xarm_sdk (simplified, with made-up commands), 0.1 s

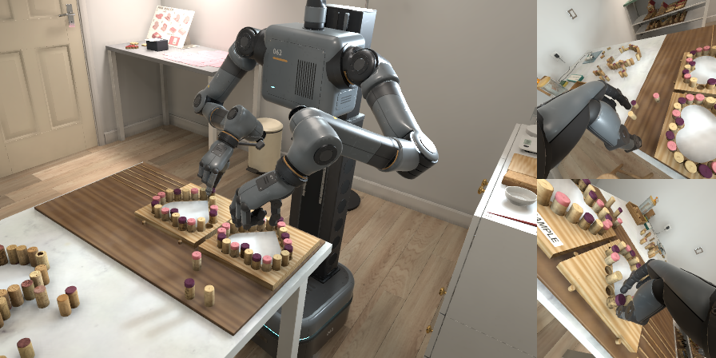R 413 -54 66, 15 -22 -96, 95 32 7, 14, tips 16 25 124, 25 66 125, 6 44 64, -13 42 57. L 593 299 200, -12 -12 -99, -84 55 4, 37, tips 17 -8 124, 26 -78 125, 6 -44 75, -13 -41 67. Base. Camera 1107 771 675, -67 -58 -47, -68 73 6
right.set_servo_cartesian([413.0, -53.6, 66.0, 175.6, 14.8, 107.4])
right.set_gripper_position(120)
right.move_thumb(16.2, 25.0, 123.6)
right.move_index(25.2, 65.7, 125.4)
right.move_middle(5.6, 44.4, 63.8)
right.move_ring(-13.4, 41.8, 57.5)
left.set_servo_cartesian([593.4, 299.2, 200.0, 177.6, -9.6, -122.7])
left.set_gripper_position(324)
left.move_thumb(17.1, -7.8, 124.0)
left.move_index(26.4, -78.1, 125.3)
left.move_middle(5.6, -43.6, 75.1)
left.move_ring(-13.1, -40.6, 66.7)
base.move(0.0, 0.0, 0.0)

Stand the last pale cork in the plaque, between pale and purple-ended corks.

right.set_servo_cartesian([412.4, -57.6, 82.8, 175.7, 14.3, 107.4])
right.set_gripper_position(168)
right.move_thumb(17.0, 22.3, 123.5)
right.move_index(26.0, 70.3, 125.4)
right.move_middle(5.6, 45.4, 70.7)
right.move_ring(-13.5, 40.1, 62.8)
left.set_servo_cartesian([633.6, 284.4, 159.6, 180.1, 0.7, -122.9])
left.set_gripper_position(230)
left.move_thumb(17.1, -16.8, 124.0)
left.move_index(26.4, -72.1, 125.3)
left.move_middle(5.6, -44.2, 75.8)
left.move_ring(-13.0, -40.6, 66.6)
